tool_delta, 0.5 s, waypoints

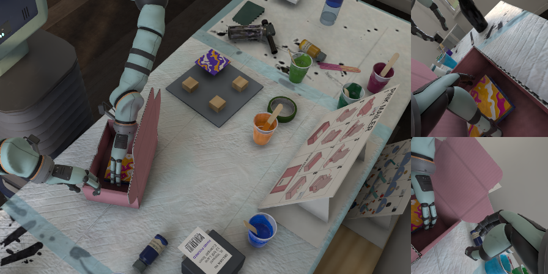R -246 926 476, 21 98 -1, 98 -21 -7, 34, tips 13 16 105, 18 62 105, 3 62 105. L -194 1060 629, 0 100 1, 12 -1 99, 81, tips 13 12 103, 20 -108 94, 3 -108 100. Base. Camera 1089, 4 82 57, 100 -5 0

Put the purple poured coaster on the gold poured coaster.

R500500500500500500499t500500500i500500500m501500499 L496520426500500499500t500500500i500500500m500500500 B500500500
